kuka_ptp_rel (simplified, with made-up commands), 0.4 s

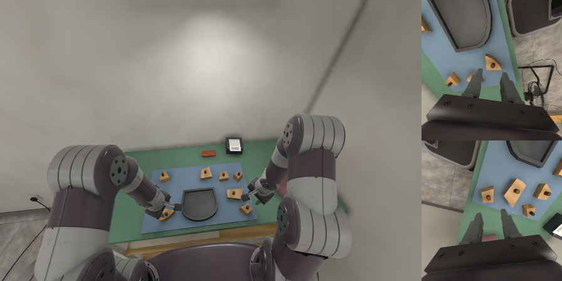R joints 15 16 27 130 -66 -4 109, 340 -248 170, 17 2 -99, 83 54 16, 40. L joints -5 -1 51 119 76 0 -11, 332 168 165, 19 -1 -98, -86 49 -17, 40. Torso joints 806. Base. Camera 26 -9 867, 72 -8 -69, -11 -99 0

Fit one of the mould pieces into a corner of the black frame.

R: PTP_REL {A1 -14.55, A2 -13.27, A3 35.79, A4 -27.86, A5 9.40, A6 17.17, A7 14.07}
L: PTP_REL {A1 -5.72, A2 3.88, A3 9.22, A4 -9.15, A5 -5.77, A6 -9.27, A7 -3.06}
